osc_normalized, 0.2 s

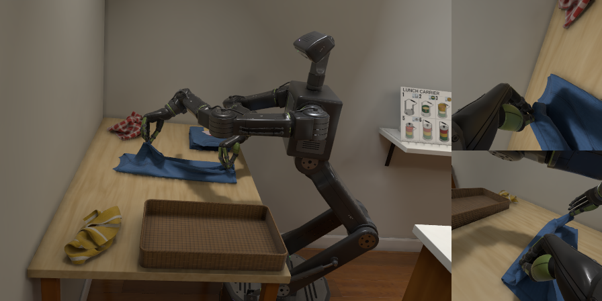R 311 95 65, -7 40 -91, 92 37 10, 0, tips 13 45 122, 22 49 125, 2 49 126, -12 47 122, -28 49 109. L 644 73 122, 12 49 -86, -99 14 -6, 0, tips 16 -38 125, 22 -51 126, 4 -48 125, -12 -47 122, -28 -49 109. Base. Camera 353 1556 722, -1 -93 -38, -99 -4 13

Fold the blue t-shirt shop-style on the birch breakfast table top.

[0.003, -0.060, -0.024, 0.072, 0.006, 0.004, 1.00, 0.000, 0.000, 0.000, 0.000, 0.000, 0.000, 0.000, 0.000, 0.000, 0.000, 0.000, 0.000, 0.000, 0.000, 0.000, 0.011, -0.127, -0.077, 0.101, 0.042, -0.094, 1.00, 0.000, 0.000, 0.000, 0.000, 0.000, 0.000, 0.000, 0.000, 0.000, 0.000, 0.000, 0.000, 0.000, 0.000, 0.000, 0.000, 0.000, 0.000]
